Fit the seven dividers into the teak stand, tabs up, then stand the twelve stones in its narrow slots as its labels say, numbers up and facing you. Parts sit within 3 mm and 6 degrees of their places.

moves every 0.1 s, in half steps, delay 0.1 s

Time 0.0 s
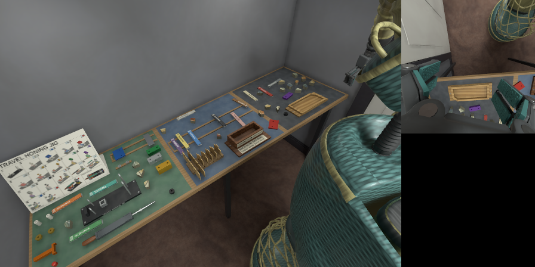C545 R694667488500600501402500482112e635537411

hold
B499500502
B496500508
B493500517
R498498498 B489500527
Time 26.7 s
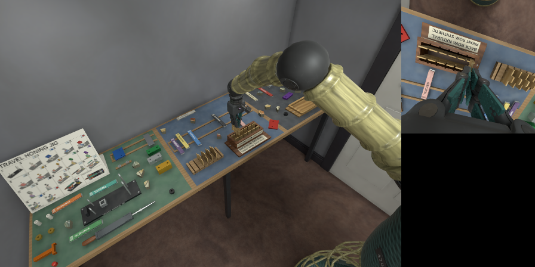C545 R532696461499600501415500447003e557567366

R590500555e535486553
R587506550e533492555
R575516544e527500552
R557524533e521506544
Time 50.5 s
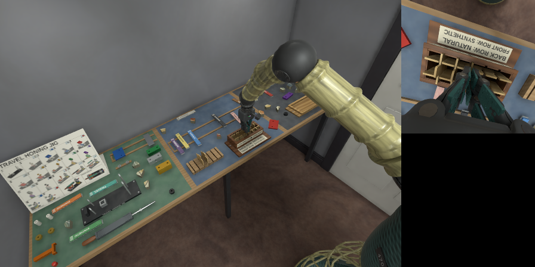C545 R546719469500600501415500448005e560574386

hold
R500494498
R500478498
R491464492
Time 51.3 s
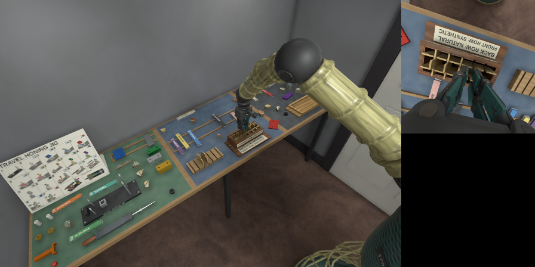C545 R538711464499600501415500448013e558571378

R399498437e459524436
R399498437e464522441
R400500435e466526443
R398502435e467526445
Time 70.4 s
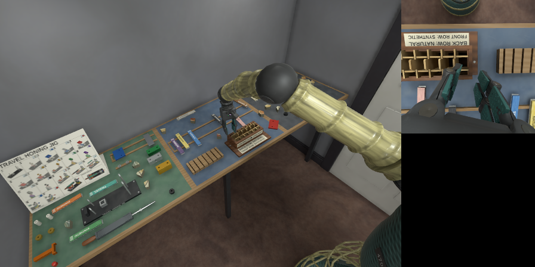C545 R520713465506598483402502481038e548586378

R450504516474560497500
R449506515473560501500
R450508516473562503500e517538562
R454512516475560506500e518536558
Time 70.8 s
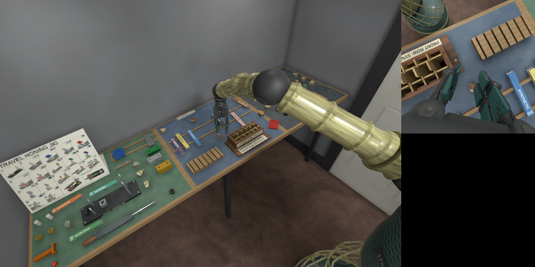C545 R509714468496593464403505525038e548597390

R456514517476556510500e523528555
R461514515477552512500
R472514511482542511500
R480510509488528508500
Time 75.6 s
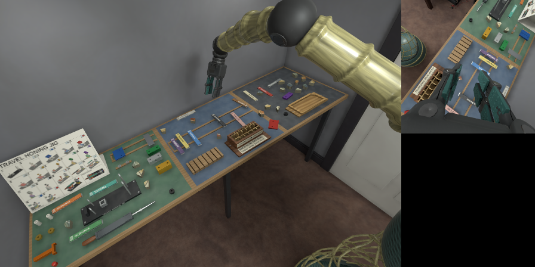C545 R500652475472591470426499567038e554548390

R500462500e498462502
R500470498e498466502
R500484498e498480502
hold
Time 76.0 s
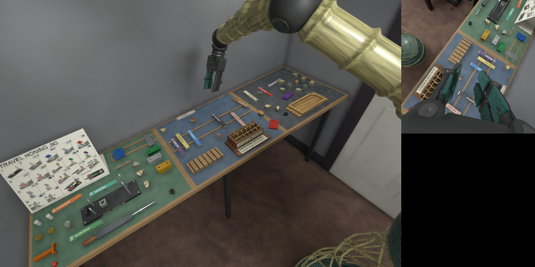C545 R500644475472591470426499567038e554540390

hold
R500498498
hold
hold
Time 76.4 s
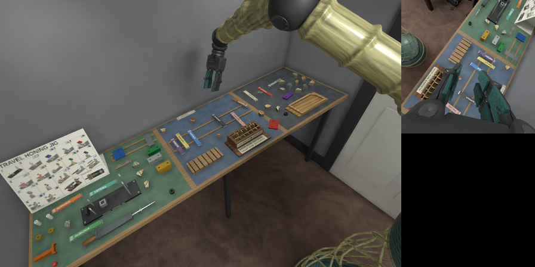C545 R500644476472591470426500567038e554540390

B500500496
B500500485
B500500468
R508498503 B500500452
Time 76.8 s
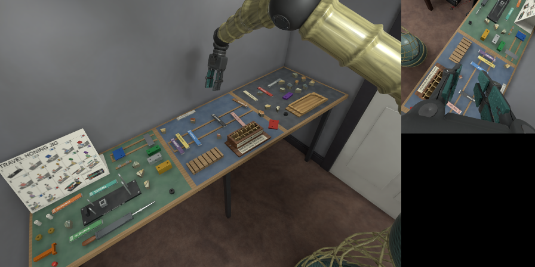C545 R503644478472591471427500568038e556539392

R509498506 B500500441
B500500436
R502498498 B500500437
B500500445
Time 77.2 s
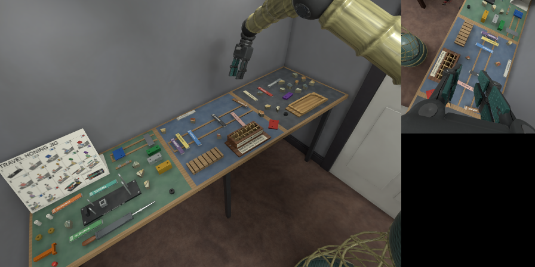C545 R540644502467591475439500579038e577540408

B500500458
R495498495 B500500474
R492498497 B501500489
R489498496 B506500493
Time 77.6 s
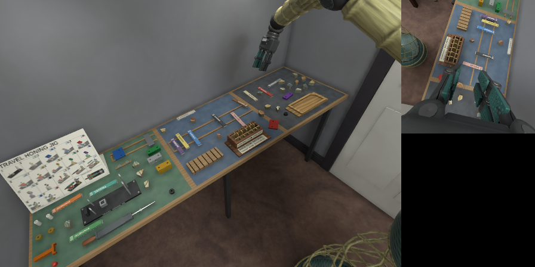C545 R571644515464591480450499587038e595539417

B515500488
B524500479
R503504505 B532499472
B540499465
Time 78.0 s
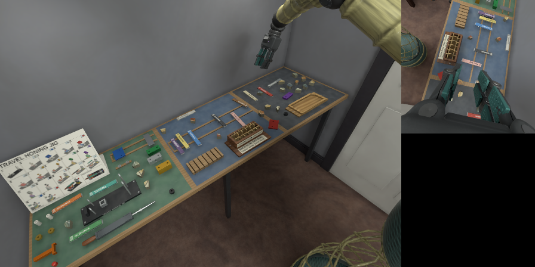C545 R574643520464591482453499588038e595539422

B546498461
B551498455
R500500500 B556498452
B559497450
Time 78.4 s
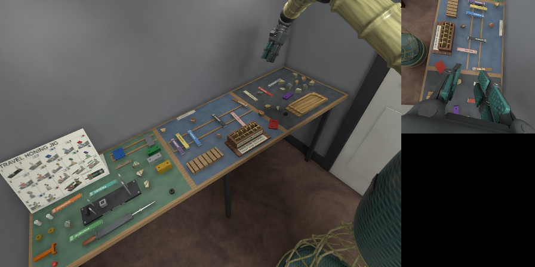C545 R588643539462591486464499593038e597539439

B560497447
B560497448
B559497450
B557497451
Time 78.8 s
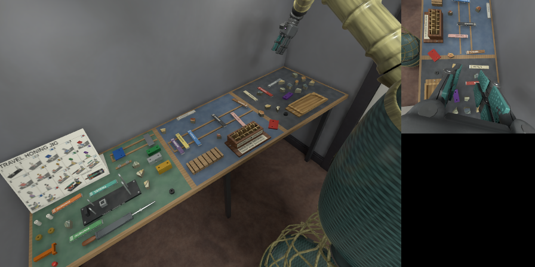C545 R609644562460591492479500598038e602539462

B553498455
B547498460
B541498465
B533499471
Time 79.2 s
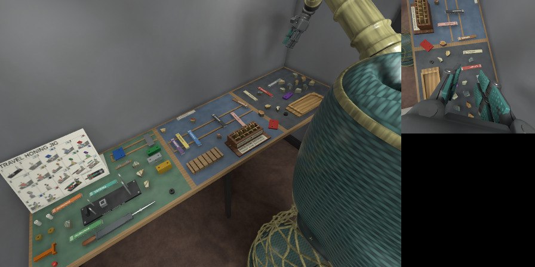C545 R630644579459591497493500600038e610539480

B525499479
R495496495 B517499486
R495494495 B508500493
hold
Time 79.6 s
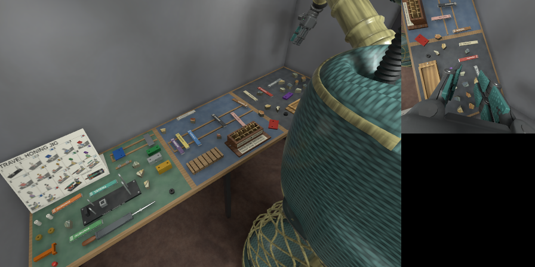C545 R642644587459591500500500600038e615539489

hold
hold
hold
R498502502
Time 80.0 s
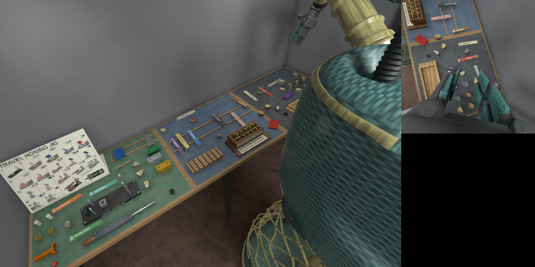C545 R642643586459591501500499600038e614539490

hold
hold
hold
hold
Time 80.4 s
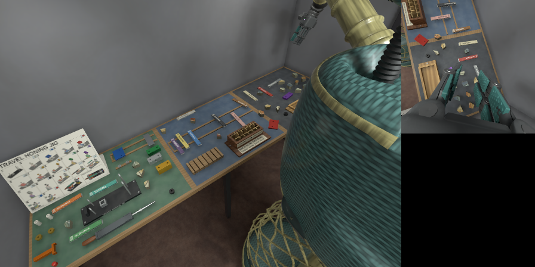C545 R642644587459591500500500600038e615539490

R494520501500510500500
R487544502498522500500
R479576504498538500500
R472600507498552502500e463540512
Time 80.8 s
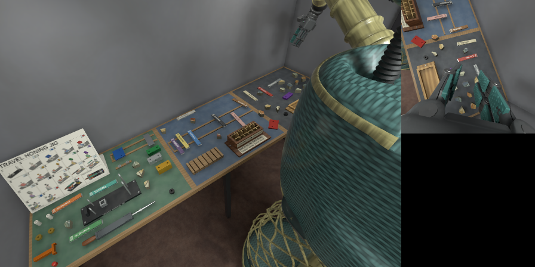C545 R641648587459591503508500600038e613541490

R470616507498560502500e457550515
R468622507498562502500e459554515
R468624507498564502500e459556513
R471624505498564502500e459562513
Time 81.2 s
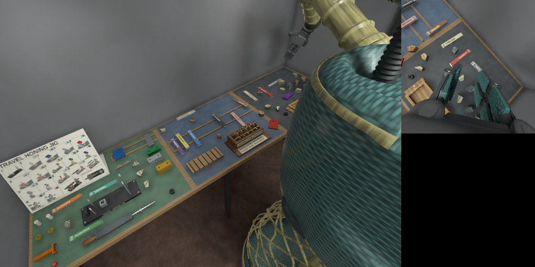C545 R635672589462591517547503588038e605551493

R469624505498564502500e461568513
R466624506500564502500e461570511
R470618507500560502500e464572510
R475606504499556504500e468570508
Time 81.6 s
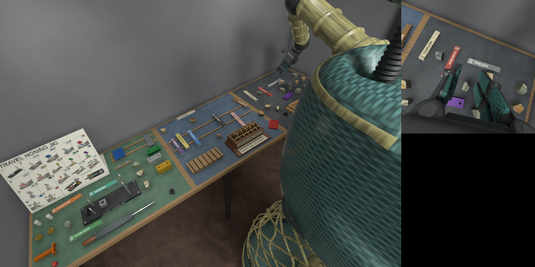C545 R628699590472591531582506557038e597565496

R481578503500542502500
R487548502502526500500
R494522501502514500500
hold
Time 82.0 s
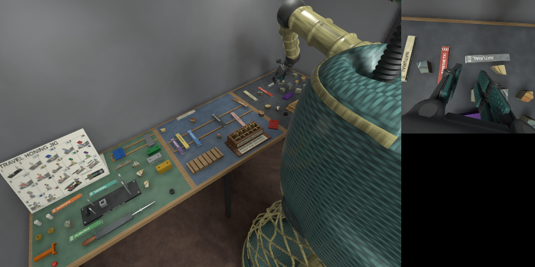C545 R624717591481591538595508529038e592577497

R498498500
hold
hold
hold
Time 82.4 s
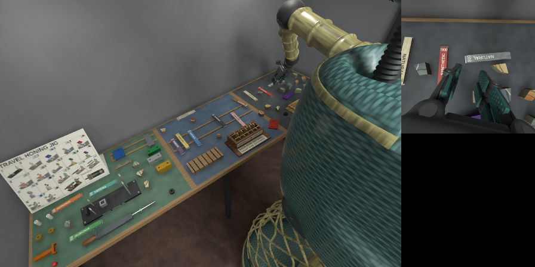C545 R624718591482591539596508526038e592578497

R500482498498500498500
R503462496497498495500e484478489
R503434492493498493500e469464478
R502414490492500490500e459454470
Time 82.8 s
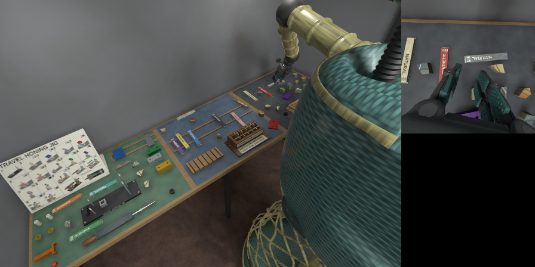C545 R624713591484592537596506527038e590575496

R504404491490500488500e455454468
R504410491490500488500e459462470
R503434492491500492500e470474476
R503460496495500495500
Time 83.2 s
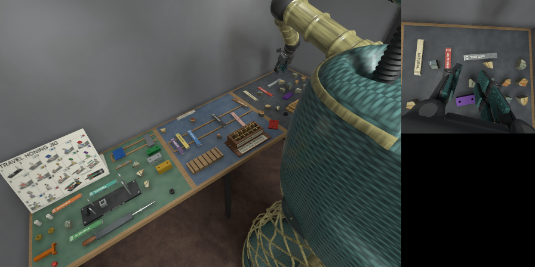C545 R625693589491595531596500527038e582566490

R500482498
hold
hold
hold
B496500500
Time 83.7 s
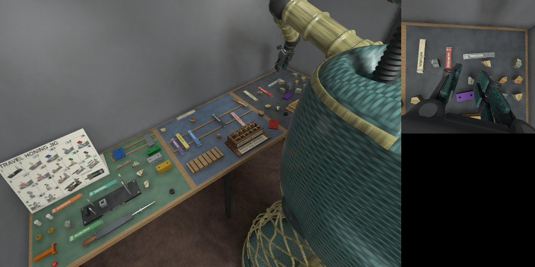C545 R625690588492595529596499527038e580564488

B492500500
B493500500
B496500501
B497500504
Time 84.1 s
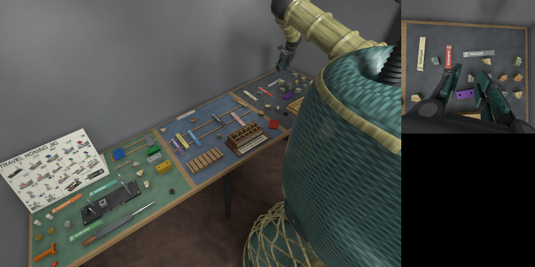C545 R627689586492595530596499527038e581564486

B495500509
B493500514
B490500519
B487500523
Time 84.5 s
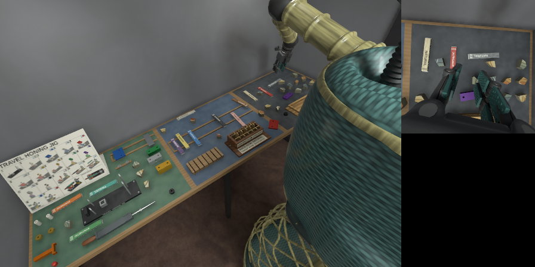C545 R620690585491595529595500530038e578564484

R496498499 B485500527
R496500499 B483499532
B481499537
B479499540
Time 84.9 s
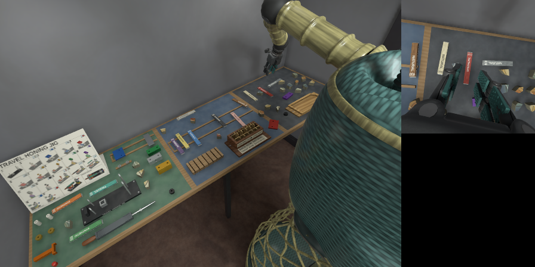C545 R600690580489595528592500538038e569564476

B476499543
R498498498 B474499548
B472499552
R498498500 B470498555
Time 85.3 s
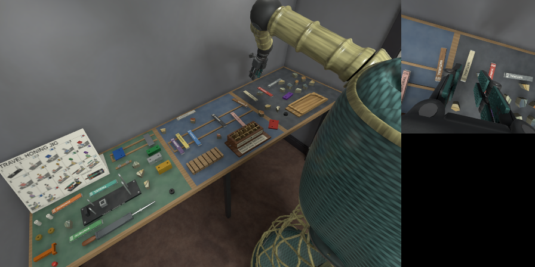C545 R572690569485595526586499551038e556564462

B468498559
B466498562
B464498564
R500498498 B463498568
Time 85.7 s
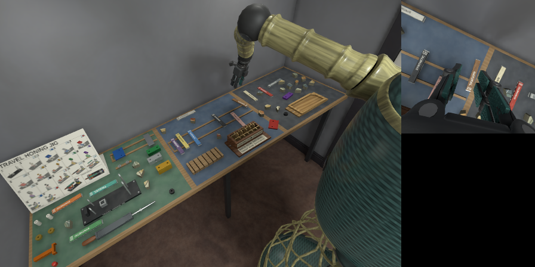C545 R538690548481595523576499565038e542564441

B462497571
B460497574
B458497575
R502498498 B457497577
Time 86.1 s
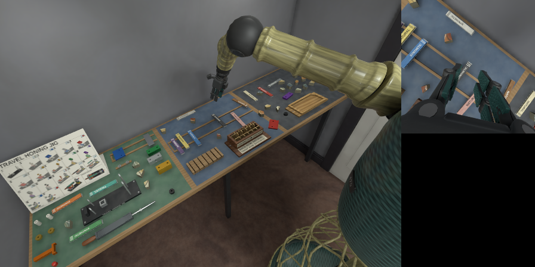C545 R502690516476595519560499580038e530564412

B457497580
R500498498 B456496582
R498500498 B455496584
B454496584
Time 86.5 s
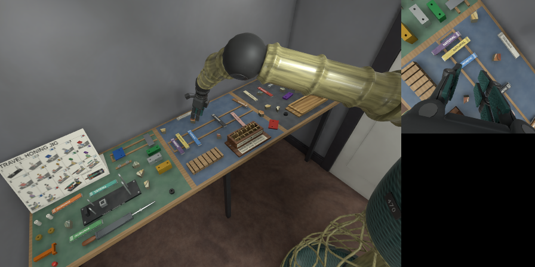C545 R471690471472595512538499592038e524564378

B454496584
B453496585
B453496586
B453496586
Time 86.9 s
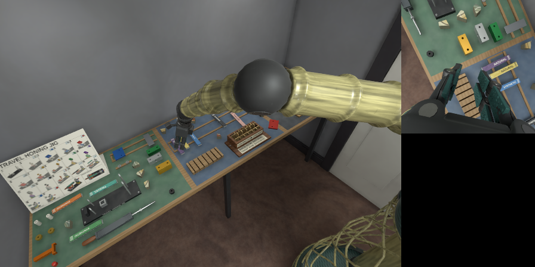C545 R453690417470595505513499599038e527564341

B453495586
B453495586
B453495585
B454496583
